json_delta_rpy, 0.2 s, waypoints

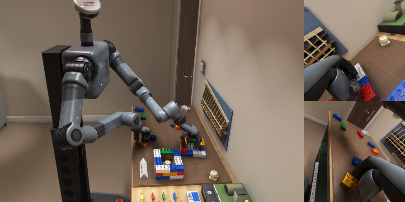R 328 -59 31, 0 -1 -100, 52 86 -1, 28, tips 16 24 123, 26 69 124, 6 68 125, -13 42 58. L 595 -118 72, 0 -1 -100, -100 1 0, 41, tips 15 -19 122, 26 -76 125, 6 -76 125, -13 -40 67. Base. Camera 477 -1284 825, -7 91 -40, 100 8 2

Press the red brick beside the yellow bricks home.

{"right": {"position": {"x": 3.3, "y": -1.1, "z": -1.9}, "rotation": {"roll": 0.0, "pitch": 0.3, "yaw": 0.5}, "grip": 0.14, "thumb": {"thumb_x": 1.1, "thumb_y": 5.5, "thumb_z": -1.1}, "index": {"index_x": 0.1, "index_y": -2.3, "index_z": -0.4}, "middle": {"middle_x": 0.0, "middle_y": -3.6, "middle_z": -0.5}, "ring": {"ring_x": 0.2, "ring_y": -1.7, "ring_z": 1.3}}, "left": {"position": {"x": 0.5, "y": 3.5, "z": -19.7}, "rotation": {"roll": 0.2, "pitch": -0.8, "yaw": 0.9}, "grip": 0.44, "thumb": {"thumb_x": 3.6, "thumb_y": 1.5, "thumb_z": 1.7}, "index": {"index_x": 0.5, "index_y": 0.0, "index_z": 0.0}, "middle": {"middle_x": 0.0, "middle_y": -0.6, "middle_z": 0.0}, "ring": {"ring_x": 0.0, "ring_y": 0.0, "ring_z": 0.1}}}
